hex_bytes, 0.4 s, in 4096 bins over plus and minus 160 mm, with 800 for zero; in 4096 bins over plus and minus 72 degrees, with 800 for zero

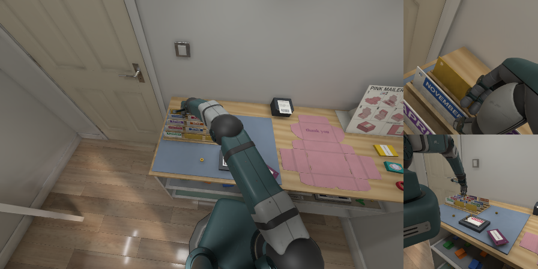R -118 786 655, -21 98 -3, -13 0 99, 15, tips 15 32 124, 21 62 125, 4 62 125. Base. Head 26 57. Camera 875, 0 84 54, 100 0 0

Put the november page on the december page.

7E28058BE7FE7FB7F9D6E800800800800800800800800800800800800800800
